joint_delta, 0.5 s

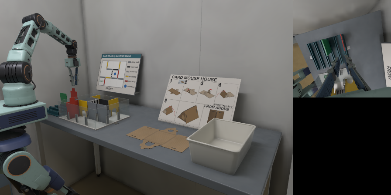R joints -44 41 -20 76 14 67 -68, 528 305 190, -1 0 -100, 100 0 -1, 19. Torso joints 354. Base. Camera -366 -1081 427, 77 60 -23, 61 -79 -2

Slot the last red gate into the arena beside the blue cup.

R494577517371505543546500 B500500500
